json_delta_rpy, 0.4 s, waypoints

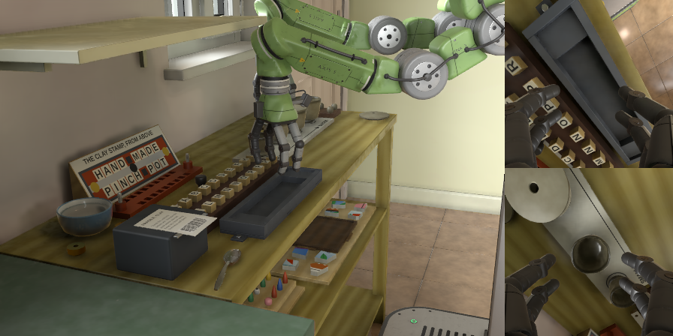R 533 -5 126, 0 0 -100, -82 57 0, 82, tips 19 -49 147, 18 49 147, -18 49 147, -18 -49 147. L 383 359 79, 0 0 -100, -82 57 0, 73, tips 19 45 146, 18 -44 146, -18 -44 146, -18 45 146. Base. Camera -61 1462 453, 39 -87 -31, -91 -40 -3

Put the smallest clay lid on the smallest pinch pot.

{"right": {"position": {"x": 42.8, "y": -75.8, "z": -2.6}, "rotation": {"roll": 0.0, "pitch": 0.0, "yaw": -2.2}, "grip": 0.56, "thumb": {"thumb_x": 0.0, "thumb_y": 3.9, "thumb_z": 0.0}, "index": {"index_x": 0.0, "index_y": -6.0, "index_z": 0.0}, "middle": {"middle_x": 0.0, "middle_y": -5.1, "middle_z": 0.0}, "ring": {"ring_x": 0.0, "ring_y": 5.9, "ring_z": 0.0}}, "left": {"position": {"x": 0.1, "y": 0.3, "z": -0.2}, "grip": 0.59, "thumb": {"thumb_x": 0.0, "thumb_y": -0.4, "thumb_z": 0.0}, "index": {"index_x": 0.0, "index_y": -0.3, "index_z": 0.0}, "ring": {"ring_x": 0.0, "ring_y": 0.3, "ring_z": 0.0}}, "base": {"forward": 0.0, "left": -0.1, "turn_left": 0.0}}
